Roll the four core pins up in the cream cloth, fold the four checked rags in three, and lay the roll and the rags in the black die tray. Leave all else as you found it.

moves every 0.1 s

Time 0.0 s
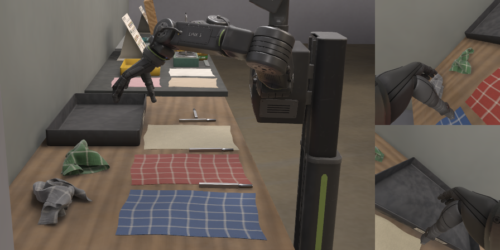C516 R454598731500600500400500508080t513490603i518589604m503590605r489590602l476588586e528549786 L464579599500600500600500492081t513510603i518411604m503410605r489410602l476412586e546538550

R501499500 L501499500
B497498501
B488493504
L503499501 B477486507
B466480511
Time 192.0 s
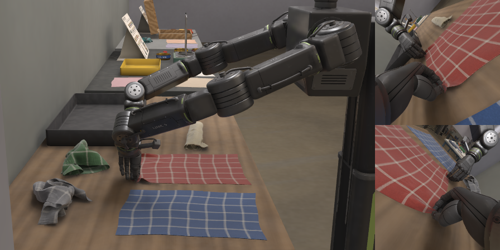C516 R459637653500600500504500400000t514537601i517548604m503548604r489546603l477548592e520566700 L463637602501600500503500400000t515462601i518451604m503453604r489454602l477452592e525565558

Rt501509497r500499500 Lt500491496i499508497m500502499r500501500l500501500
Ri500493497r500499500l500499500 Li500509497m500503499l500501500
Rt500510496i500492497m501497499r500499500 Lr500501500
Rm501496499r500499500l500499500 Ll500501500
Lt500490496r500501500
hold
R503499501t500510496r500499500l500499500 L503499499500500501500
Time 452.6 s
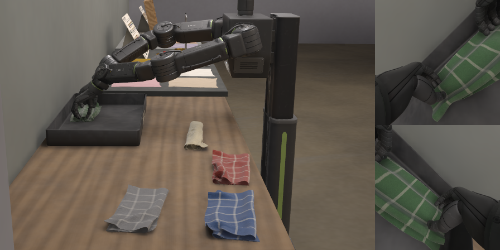C516 R391635807499600500400499495037t513515604i518565605m503565605r489565603l477567592e474562846 L394635763498600500600502502019t513476604i518445605m503444605r489449602l476447592e480577721

L504501500500500502500t500504500m500497500r500493500l500493500
Rt500499500 L504501500500500501500t499511501i500490501m500491500r501490500l500489500
L504501500t499505501i500497500m500498500r500494499l500494500
L504501500t500511501i500493500m500494500r500491500l500491500
Rt500499500 L504501500t500507500i500499499m500499500r500496500l500497500
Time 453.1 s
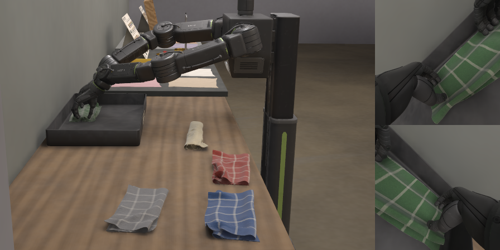C516 R391635807499600500400499495038t513515605i518565605m503565605r489565603l477567592e474562846 L395635763496600500600504502030t513480604i518438606m503438605r489439602l476437592e480577719

L505501500t500514500i500494500m500494500r500492500l501493500
Rt500498500 L505501500t500509500i500499500m500499500r500499500l501499500
L504501500t500513500i500494500m500494500r500494500l500494500
L504501500t500512499i500495500m500495500r500495500l500496500
Lt500511499l500496500
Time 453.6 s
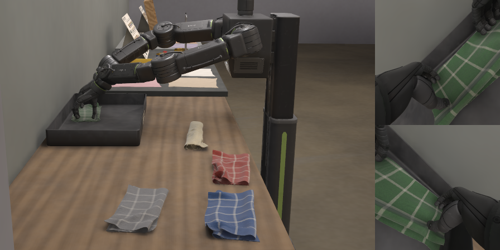C516 R391635806499600500400499495038t513514604i518565605m503565605r489565603l477567592e474562846 L397635763497600500600503502050t513493604i518431605m503431605r489430602l477428592e481578718

Rt499498500 Lt500508499
Lt500504500
Lt500493501i500504500m500502500r500505500l500505500
Rm500501500 Lt500482500i500508499m500504499r500507500l500506500
Lt501475498i500511499m500506499r500506500
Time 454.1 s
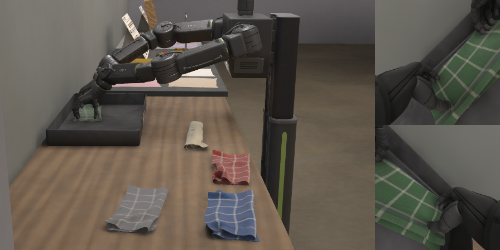C516 R391635806499600500400499495039t512514604i518565605m503565605r489565603l477567592e474562846 L397635763497600500600503502053t513497604i518431605m503430605r489431602l477430592e481578717

Li500509499m500506499r500505500l500504499
Lt500490499i500506500m500507500r500507500l500507499
Rt500499500 Lt499499500i500504500m500506500r500509500l500508500
Lt499503501m500505500r500508500l500507500
Li500502500m500504500r500506500l500506500
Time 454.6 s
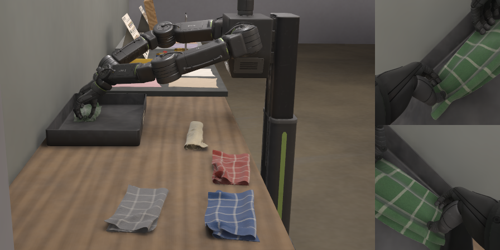C516 R391635806499600500400499495039t512513604i518565605m503565605r489565603l477567592e474562846 L397635763496600500600504502022t513476603i518443605m503440604r489443602l477441592e481578717

Lt500503501r500504500
Rt500499501m501500500 Lt500503501m500502501r500503500l500503500
Ll500502500
R502501500t501498500i500501500m500501500r500502500l500501500 Lt500503501l500502500
R502500500t501498500 L501499500t499505501i500498501m500498500r500497500l500498501
R502497500t501497500i500502500m499502500l500502500 L501496500t499503501m500498500r500496500l500496500
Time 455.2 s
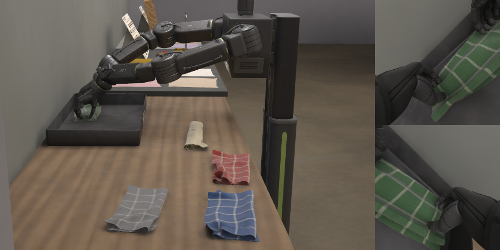C516 R391635806499600500400499495039t513513604i518565605m504566605r489566603l477567592e474562846 L397635763496600500600504502022t513478604i518443605m503443605r489447602l477446592e481578717

R502493500t500497500 L502493500t499508501i500492501m500492500r500490500l500489500
R502490500t500497500m500502500r500501500 L503490500t500502500i500498500m500497500r500494500l500493500
R503488500t500499500m500501500 L503487500500500499500t500506500i500494500m500494500r500491500l500491500
R503488500i500501500l500501500 L504487500500500497500t501500500i500500499m500501500r500498500l500499500
R503488500 L504490500501501496500t500506500i500494500m500495500r500494500l500494500
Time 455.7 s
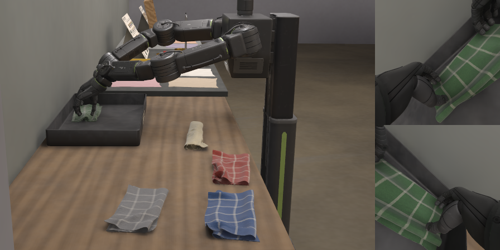C516 R391632807499600500400499495044t513511605i518567605m503568605r489567603l477569592e474559848 L398632763498600500600502502036t513485605i518437605m503436605r489436602l477434592e480576716

R504489500 L504494500501501496500t500501500i500499500m500499500r500499500l500497500
R505488500 L504497499500500496500t500506500i500494500m500494500r500494500l500494500
R506486500500500501500 L505498499500500495500t500501500i500499500m500499500r500499500l500496500
R507486500500500502500 L506499499500500495500t500506500i500494500m500494500r500494500l500495499
R509486500500500503500 L507499499500500495500t500501500i500499500m500499500r500499500l500498500
